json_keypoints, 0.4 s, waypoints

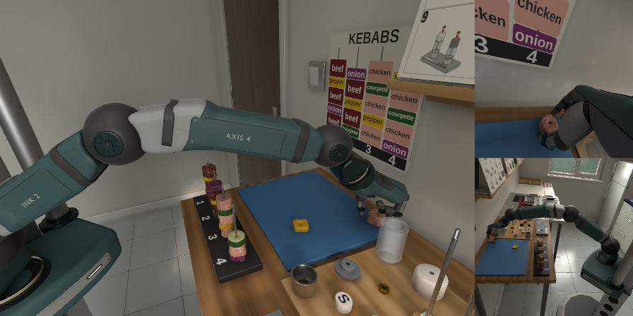R 713 429 37, -4 33 -94, 99 12 0, 24, tips 15 19 124, 15 73 126, 6 43 74. Base. Camera 654 -104 406, -42 81 -41, 90 43 -9
{"arm": {"points": [718.0, 389.3, 150.6, 691.0, 426.2, 37.5, 734.3, 431.6, 37.4], "thumb": [14.6, 19.3, 124.5], "index": [14.9, 72.7, 125.8], "middle": [6.3, 43.1, 74.4]}, "base": [0.0, 0.0, 0.000]}

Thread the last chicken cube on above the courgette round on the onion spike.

{"arm": {"points": [718.0, 388.0, 144.3, 700.4, 426.3, 31.3, 725.1, 429.2, 31.2], "thumb": [15.7, 23.0, 123.6], "index": [15.9, 65.8, 125.0], "middle": [6.3, 43.2, 73.7]}}
